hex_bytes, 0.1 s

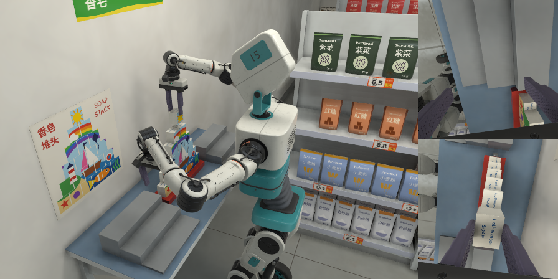R -178 645 1484, 1 100 0, -90 0 43, 46. L -215 812 1106, 7 98 16, -91 0 42, 128. Base. Camera 1059, -1 48 88, 100 2 0

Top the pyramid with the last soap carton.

800800800800800800B0E800800800800800800000800800800
